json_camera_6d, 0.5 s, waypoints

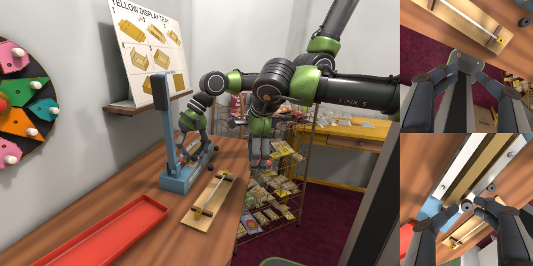R -20 69 659, 2 93 37, 91 -17 37, 26, tips 0 -22 145, 12 21 147, -12 21 146. L 151 79 551, -2 94 35, 2 -35 94, 30, tips 0 24 145, 12 -23 146, -12 -23 146. Base. Camera 382, 2 -94 -35
{"right": {"position": [-0.020, 0.069, 0.659], "rotation": [-0.406, -0.327, 0.854, 0.914, -0.170, 0.369], "gripper": 0.026, "thumb": [0.000, -0.022, 0.145], "index": [0.012, 0.021, 0.147], "middle": [-0.012, 0.021, 0.146]}, "left": {"position": [0.151, 0.079, 0.551], "rotation": [-1.000, -0.027, 0.014, 0.023, -0.350, 0.937], "gripper": 0.030, "thumb": [0.000, 0.024, 0.145], "index": [0.012, -0.023, 0.146], "middle": [-0.012, -0.023, 0.146]}, "base": [0.000, 0.000, 0.000]}

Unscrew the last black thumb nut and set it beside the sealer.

{"right": {"position": [-0.019, 0.070, 0.659], "rotation": [-0.405, -0.327, 0.854, 0.914, -0.170, 0.369], "gripper": 0.013, "thumb": [0.000, -0.014, 0.145], "index": [0.012, 0.013, 0.147], "middle": [-0.012, 0.013, 0.146]}, "left": {"position": [0.151, 0.079, 0.551], "rotation": [-1.000, -0.027, 0.014, 0.023, -0.349, 0.937], "gripper": 0.030, "thumb": [0.000, 0.024, 0.145], "index": [0.012, -0.023, 0.146], "middle": [-0.012, -0.023, 0.146]}, "base": [0.000, 0.000, 0.000]}
